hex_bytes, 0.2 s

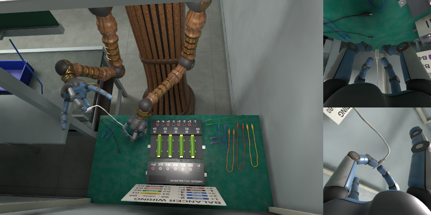R -404 765 321, 54 0 -84, -8 -100 -4, 4, tips 0 -11 162, 118 0 177, 0 13 162, -116 0 177. L -332 1288 354, -45 78 -43, 89 43 -14, 42, tips 0 30 179, 32 0 179, 0 -31 179, -31 0 179. Base. Camera 1466, -9 92 39, 99 10 0

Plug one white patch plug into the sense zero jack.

800800800800800800FFF8008008008008008008008008008008008007DF7DE82A800800800CF48007E18007DA80080080081E80080A800801800800800
